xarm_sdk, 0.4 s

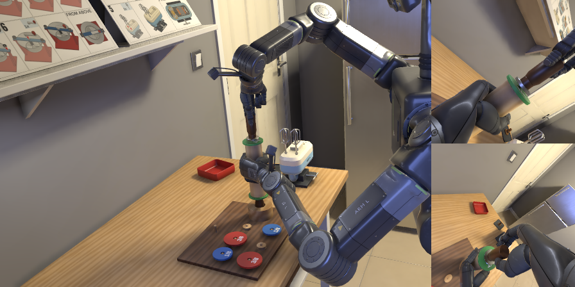R 471 -131 349, -1 0 -100, 20 -98 0, 23, tips 15 28 124, 24 66 125, 6 66 125, -10 41 56, -22 42 51. L 469 -167 217, -5 -100 0, -100 5 0, 6, tips 15 -31 122, 21 -59 124, 5 -46 120, -12 -52 120, -27 -84 109. Base. Camera 196 1092 751, 29 -89 -35, -96 -26 -12
right.set_servo_cartesian([470.7, -130.9, 349.5, -179.8, 0.3, 11.8])
right.set_gripper_position(202)
right.move_thumb(14.9, 27.8, 124.0)
right.move_index(23.7, 65.7, 124.9)
right.move_middle(6.2, 65.7, 125.0)
right.move_ring(-10.3, 41.5, 56.0)
right.move_little(-21.8, 41.5, 51.1)
left.set_servo_cartesian([468.9, -167.1, 217.0, -98.9, -89.8, -173.9])
left.set_gripper_position(57)
left.move_thumb(15.1, -31.1, 122.2)
left.move_index(20.8, -59.1, 124.3)
left.move_middle(5.0, -46.0, 120.3)
left.move_ring(-12.0, -52.0, 119.7)
left.move_little(-27.3, -84.2, 109.5)
base.move(0.0, 0.0, 0.0)

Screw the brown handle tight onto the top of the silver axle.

right.set_servo_cartesian([472.2, -131.3, 349.1, -180.3, 0.5, -20.4])
right.set_gripper_position(72)
right.move_thumb(17.2, 43.6, 119.7)
right.move_index(23.0, 58.7, 122.7)
right.move_middle(5.9, 59.0, 121.7)
right.move_ring(-10.4, 42.5, 55.6)
right.move_little(-21.4, 41.5, 50.9)
left.set_servo_cartesian([470.6, -165.3, 214.9, -155.0, -89.8, -117.6])
left.set_gripper_position(0)
left.move_thumb(15.4, -55.5, 114.0)
left.move_index(19.9, -44.7, 119.1)
left.move_middle(5.0, -43.2, 119.0)
left.move_ring(-11.9, -47.9, 118.2)
left.move_little(-27.0, -84.0, 109.5)
base.move(-0.2, -0.1, 0.0)
